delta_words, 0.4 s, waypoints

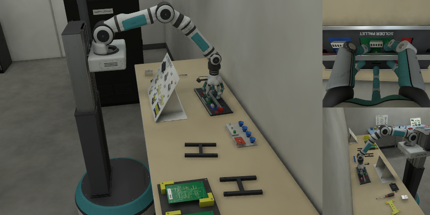R 285 939 1765, 0 100 0, 69 0 73, 57, tips 0 -36 147, 40 -12 147, 22 30 147, -21 29 146, -36 -12 147. Base. Camera 977, -2 50 87, 100 5 0

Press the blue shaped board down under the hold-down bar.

R left 2 up 64 tipright 4 open 21t500488500i506497500m507510500r493510500l490497500 B500500500
